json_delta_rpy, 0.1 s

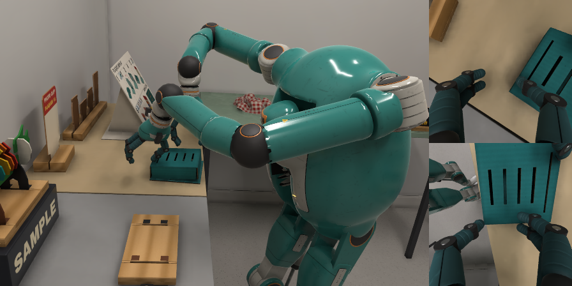R 302 -277 81, 0 12 -99, 90 -43 -5, 56, tips 0 -37 145, 12 36 146, -12 36 146. L 470 -220 67, 20 -43 -88, -98 -7 -19, 53, tips 0 36 145, 12 -34 147, -12 -34 146. Base. Camera 714 786 528, -40 -84 -37, -91 40 7

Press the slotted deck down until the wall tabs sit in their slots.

{"right": {"position": {"x": -0.5, "y": -11.7, "z": -1.2}, "rotation": {"roll": 3.1, "pitch": -1.7, "yaw": -0.1}, "grip": 0.44}, "left": {"position": {"x": -0.5, "y": -0.4, "z": -0.7}, "grip": 0.47}}
